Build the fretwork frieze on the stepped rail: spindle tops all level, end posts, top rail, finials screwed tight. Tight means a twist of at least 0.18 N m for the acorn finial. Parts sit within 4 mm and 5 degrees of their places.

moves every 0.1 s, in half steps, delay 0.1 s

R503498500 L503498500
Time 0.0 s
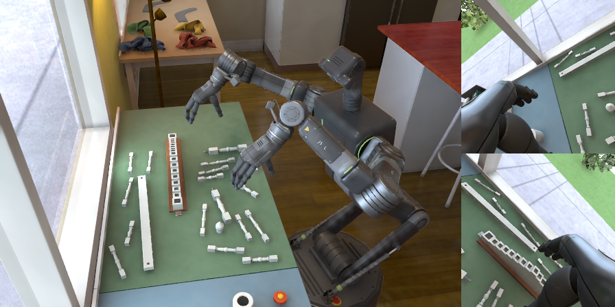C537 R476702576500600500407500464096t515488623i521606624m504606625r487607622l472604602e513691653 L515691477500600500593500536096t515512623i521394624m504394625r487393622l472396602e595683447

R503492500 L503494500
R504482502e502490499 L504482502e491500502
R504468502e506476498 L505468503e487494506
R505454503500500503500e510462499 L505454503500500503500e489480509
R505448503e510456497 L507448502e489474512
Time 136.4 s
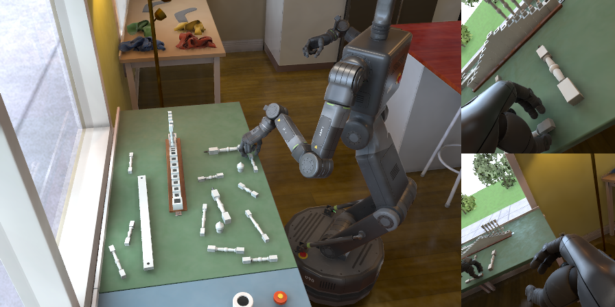C537 R600707730469550419406500535024t515527624i524566625m506566625r490540566l478539559e696711719 L521770610501600493599500517030t515475624i524431625m506431625r490460566l478461560e577736547

L497512500t500499500i500500501m500501500r499500500l501500500
L497506500t501494499i500503500m500503500r500500499l500500499
Lt500503501i501500500m500500501r500500501l500500501
Lt500499500i500502500m500501500
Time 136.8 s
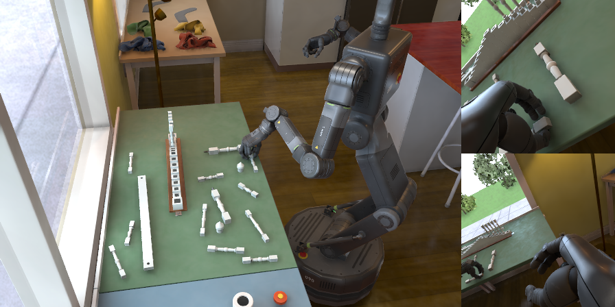C537 R600707730469550419406500535024t515527624i524566625m506566625r490540566l478539559e696711719 L521772610501600493599500517022t515469624i523432625m506434625r490460565l479461559e578736546

Lt500493499i500504500m500504499r500500499l500500499
Lt501485495i499508498m500507497r500500497l500500497
Lt502482494i499510497m499509497l501500497
Li499508497m499508497r500500497l501499497
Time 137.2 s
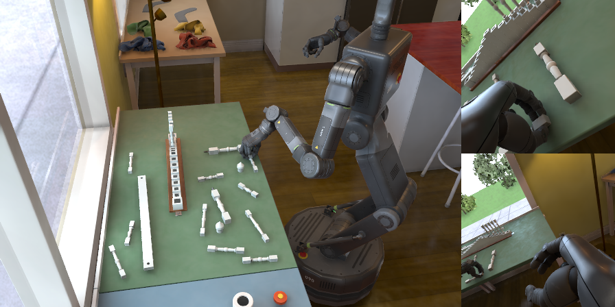C537 R600707730469550419406500535024t515527624i524566625m506566625r490540566l478539559e696711719 L521772610501600493599500517011t516463622i523437624m506437624r490460564l478461558e578736546

Lt501488496i499508498r500500497
L499498498t501487496m500507498l500500498
L500486500r500500497l500500498
L499470498t501485495i499508498m500507498l500500498
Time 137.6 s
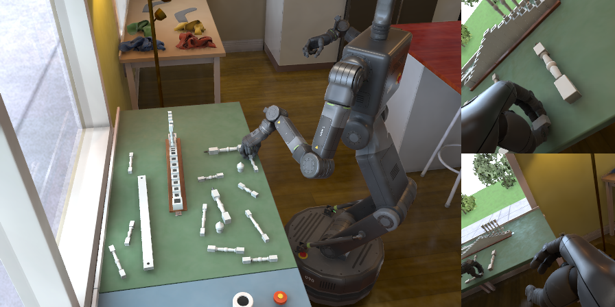C537 R600707730469550419406500535024t515527624i524566625m506566625r490540566l478539559e696711719 L521772610501600493599500517011t516463623i523437625m506438624r490460560l479460555e578736546

L489440493506500500500
L477420482511500501500i499509498m500509497r500499498l500499498
L457414468524500503500
L440422454532500504500
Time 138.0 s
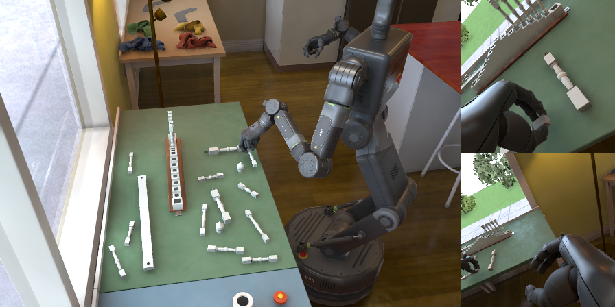C537 R600707730469550419406500535024t515527624i524566625m506566625r490540566l478539559e696711719 L519761609500600498599500517010t515463623i523438625m507438625r490459558l478459552e576736546

L427430444539502506500t501484494i499509497m499509496r499499499l500499499e497466429
L424434444542502506500e503466429
L424438444543500508500e507468437
L424440447543500508500r500498499e511474451
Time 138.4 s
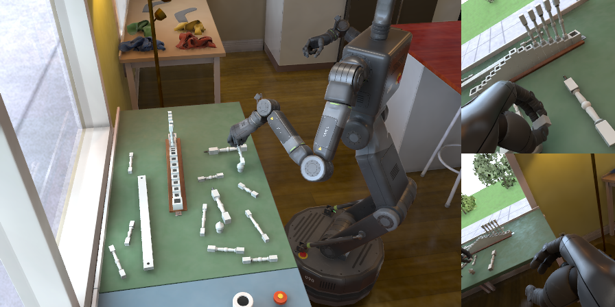C537 R600706730469550419406500535024t515527624i524566625m506566625r490540566l478539559e696711719 L506747600497597523599500516010t515464623i524438625m506438625r490458556l478458551e575730534

L424442447542500506500
L423442450542500506500
L426448455542500506500
L424452462542500506500
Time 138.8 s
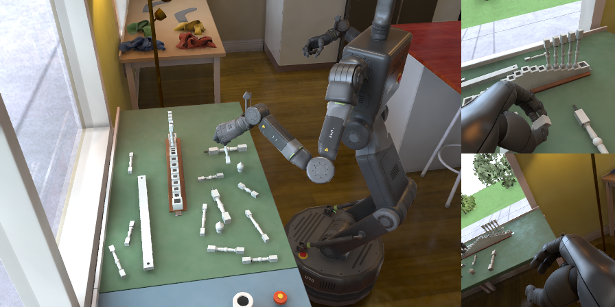C537 R600706730469550419406500535024t515527624i524566625m506566625r490540566l478539559e696711719 L492736591493587548599500516010t515464623i524438625m506438625r490457556l478458551e577726527

L422456469542500506500
L418460475542500506500
L418466483542500506500
L417474492542500506500
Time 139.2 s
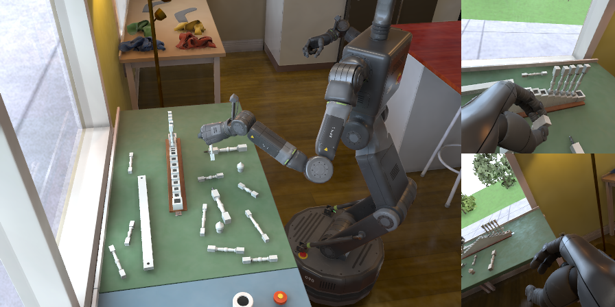C537 R600706730469550419406500535024t515527624i524566625m506566625r490540566l478539559e696711719 L477728586490571570599499515010t515464623i524438625m506438625r490457556l478458551e574725526

L416480500542498506500
L416484506542498506500
L417488513542500506500
L416490516541500508500
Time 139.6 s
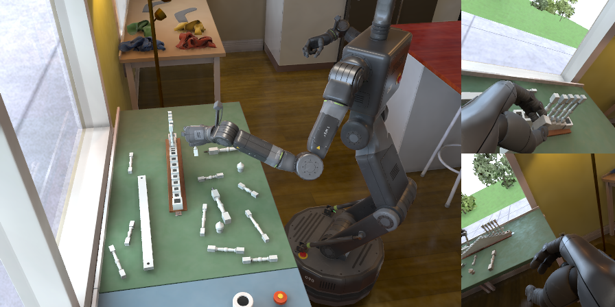C537 R599706730469550419406500535024t515527624i524566625m506566625r490540566l478539559e696711719 L462723586487548587599499515010t515464623i524438625m506438625r490457556l478458551e566725532

L413494518543500508500
L416498521542498506500
L425510529539498506500
L440524538534498506500
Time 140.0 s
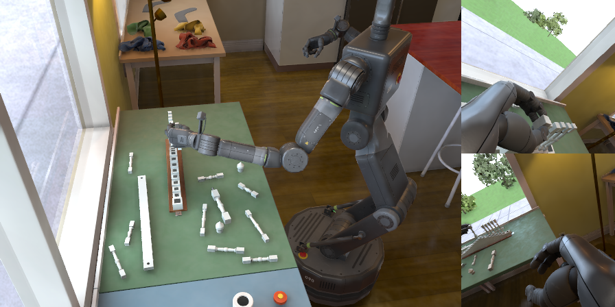C537 R599706730470550419406500535024t515527624i524566625m506566625r490540566l478539559e696711719 L446721590486522596599500515010t515464623i524438625m506438625r490457556l478458551e555725544

L464534538525500505500
L483530530515500503500
L497518515
hold
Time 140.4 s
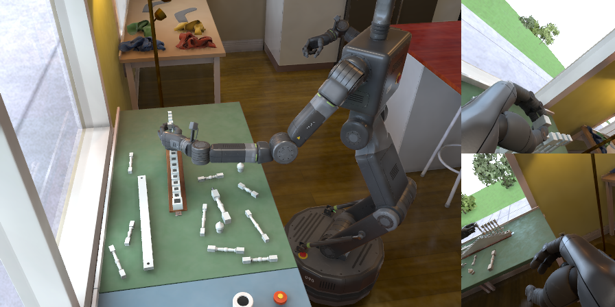C537 R599707730470550419406500535024t515527624i524566625m506566625r490540566l478539559e696711719 L439726597485507599599500515010t515464623i524438625m506438625r490457556l478458551e548724557

hold
L500500500t502484494
L500500500
L501504502500498500500
L504508505498494501500
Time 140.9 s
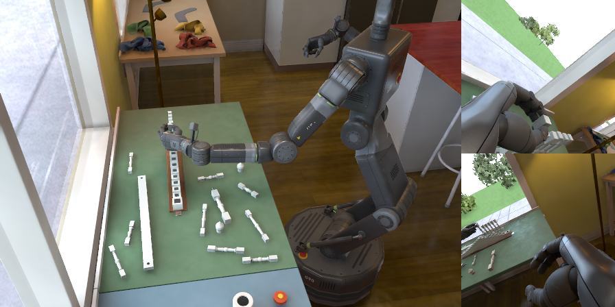C537 R599707730470550419406500535024t515527624i524566625m506566625r490540566l478539559e696711719 L439726597485507599599500515010t515464623i524438625m506439625r490457556l478458551e548724558

L507514505497492503500
L507516505
L504514502498496501500
L501512502
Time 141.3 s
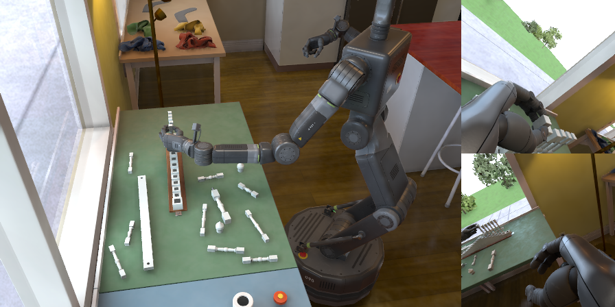C537 R599707730470550419406500535024t515527624i524566625m506566625r490540566l478539559e696711719 L440729598481509598598502519010t515464623i524438625m506439625r490457556l478458551e550726559

L500508500
L500504500
hold
hold
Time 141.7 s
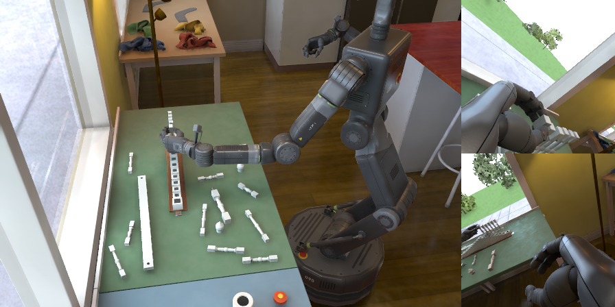C537 R599707730470550419406500535024t515527624i524566625m506566625r490540566l478539559e696711719 L440730598480509598598502520010t516464623i524438625m506439625r490457556l478458551e550727560

L500506500t503474489i497514495m499514493r500500501
L500510500t505466482i497518492m499518490
L500518500m499519490
L500522500t504466481i497520492m498520490r500500499
L500526500
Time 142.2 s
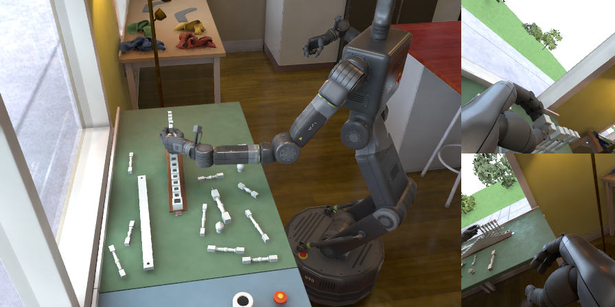C537 R600707730469550419406500535024t515527624i524566625m506566625r490540566l478539559e696711719 L440731598480508598598502520009t517463623i524439625m509439624r490457557l478458551e550727560

L501528502
L501532502
L501532504
hold
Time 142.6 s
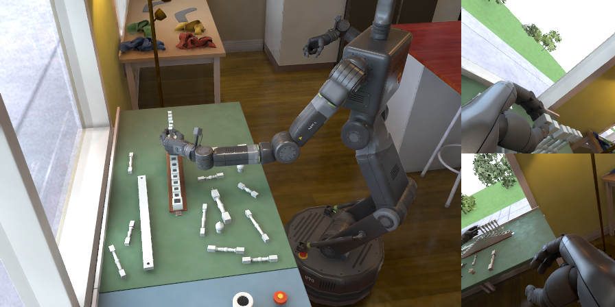C537 R600706730469550419406500535024t515527624i524566625m506566625r490540566l478539559e696711719 L440733597480508598598503520009t518462623i524438625m508438625r490457556l478458551e550726561

hold
hold
L501516502t501470484i496519492m497519490
L503510503t500474488i497517494m497517492
L503504503t499477490i498515495m497515493
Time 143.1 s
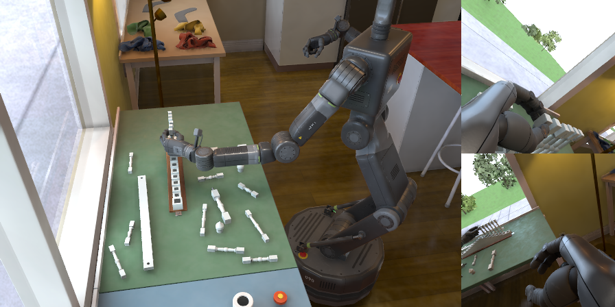C537 R600707730469550419406500535024t515527624i524566625m506566625r490540566l478539559e696711719 L440734598480508598598503520009t518462623i524438625m509438625r490457556l478458551e549726562

L503500503t499483494i498511497m498511495
L503498503t500494498i499503499m500504499
Lt501500500i499499500m501500500
Lt501500499i500498500m501499500
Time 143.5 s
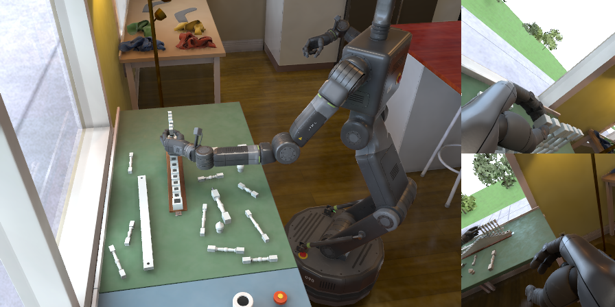C537 R599707730470550419406500535024t515527624i524566625m506566625r490540566l478539559e696711719 L440734598480509598598502520011t517464623i524438625m508438625r490457556l478458551e550727561

Lt501501499i500498499m501498499
Lt500501499i500498499m500498499
Lt500503500i500496500m500496500
Lm500497500
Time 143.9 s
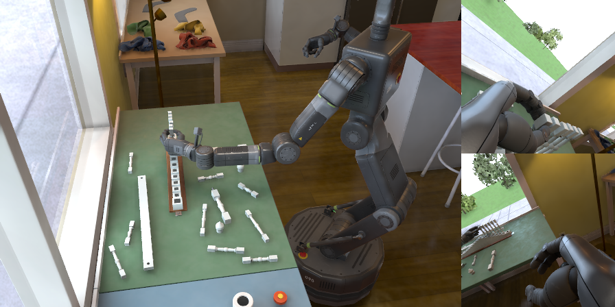C537 R599706730470550419406500535024t515527624i524566625m506566625r490540566l478539559e696711719 L440734598480509598598502520015t518465623i524435625m509435625r490457556l478458551e551727561

L500498497t499505501i500499501m499499501r500502504l501502502
L501490489t498505501i500501500m498501500l500501503
L503480476t498504501m498501500r500502507l500502506
L510468460497502503500l500501504
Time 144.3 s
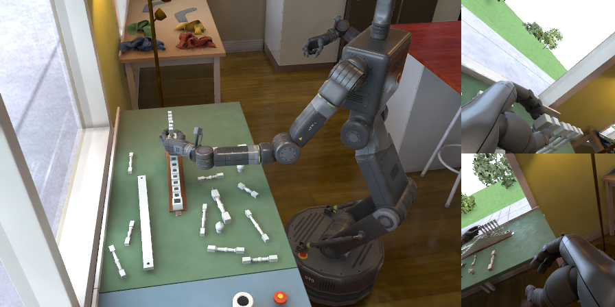C537 R599707730470550419406500535024t515527624i524566625m506566625r490540566l478539559e696711719 L440733598480509598598502520022t517470623i524433626m508433625r490459559l478459553e551727561

L517464449493504504500m499500500r500500503
L525478455485512510500r500500502l501500502
L532496470478520514500t499502500i500498500m499498500r500500502
L537512485471524519500r500500502
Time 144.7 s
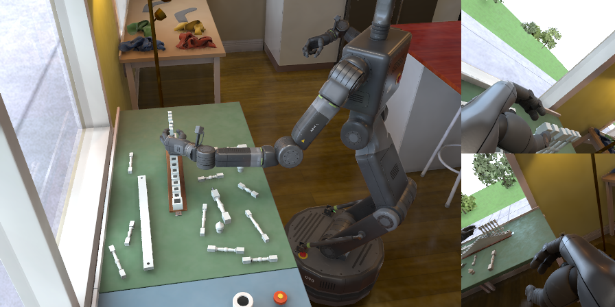C537 R599706730470550419406500535024t515527624i524566625m506566625r490540566l478539559e696711719 L443728590483513598598505517024t516472624i524434625m507433625r490459564l478461557e552727554

L538514489469524519500m500499500l500500501
L536514490469524519500l500500501
L535514492470526517500
L535514492470526517500
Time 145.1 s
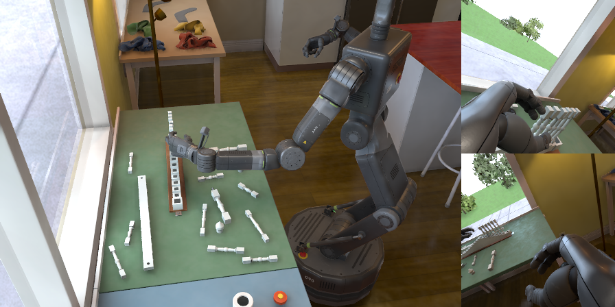C537 R599706730470550419406500535024t515527624i524566625m506566625r490540566l478539559e696711719 L450731587495530595598518500027t515474624i524432625m506432625r490459566l479461559e553725548

L533514493470526517500
L533512493469524519500
L533514493469524519500
L533514493470524520500
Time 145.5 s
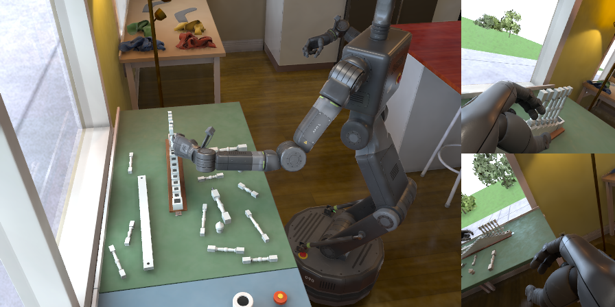C537 R599706730470550419406500535024t515527624i524566625m506566625r490540566l478539559e696711719 L457735586505548587594527479027t515474624i524432625m506432625r490459566l479461559e553723543

L533512493471524519500
L533514493470524517500
L535512494470524517500
L533514496470526517500
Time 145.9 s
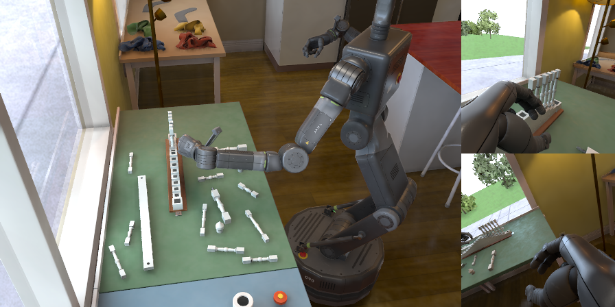C537 R599706730470550419406500535024t515527624i524566625m506566625r490540566l478539559e696711719 L463738584511565575586532460027t515474624i524432625m506432625r490459566l479461559e554722539

L535512494470526517500
L535514494469524519500
L536514496469524519500
L536514496470524517500
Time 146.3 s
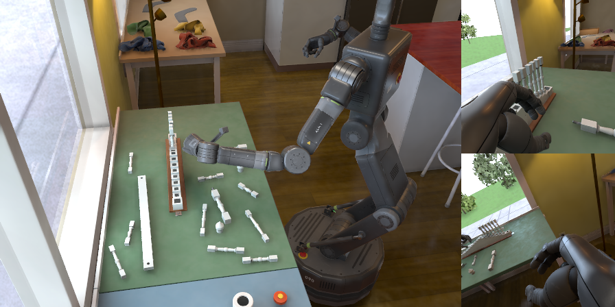C537 R599706730470550419406500535024t515527624i524566625m506566625r490540566l478539559e696711719 L470742582513580558574531440027t515474624i524432625m506432625r490459566l479461559e556720534

L536514496470524517500
L537516495470524517500
L537516495470524517500
L540518495470526517500
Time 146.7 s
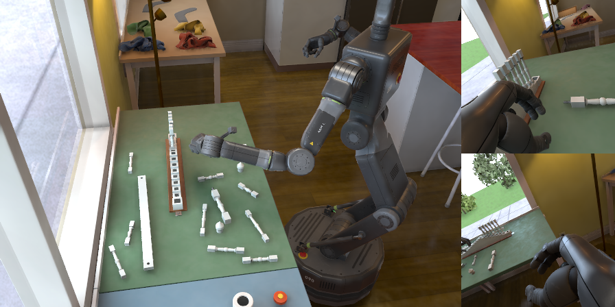C537 R599706730470550419406500535024t515527624i524566625m506566625r490540566l478539559e696711719 L477745580511591539560526424027t515474624i524432625m506432625r490459566l479461559e558719530

L540518495470524517500
L540520495469524519500
L539524496470524520500
L531540497471524519500
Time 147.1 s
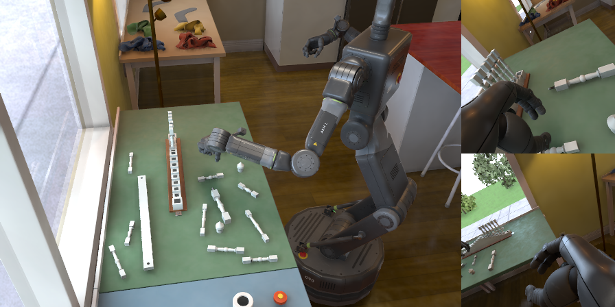C537 R599706730470550419406500535024t515527624i524566625m506566625r490540566l478539559e696711719 L484749578505598519545515412027t515474624i524432625m506432625r490459566l479461559e562718525

L523556499472522516500
L511556501478518511500
L503544503485512507500
L500524503493506504500
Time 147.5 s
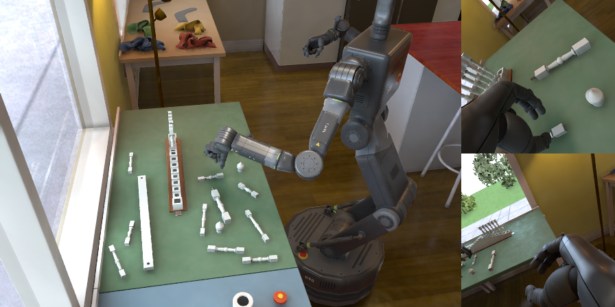C537 R600706730469550419406500535024t515527624i524566625m506566625r490540566l478539559e696711719 L488758577495600501531503405027t515474624i524432625m506432625r490459566l479461559e565717523

L500510503497502503500
L500500500
hold
L500498500
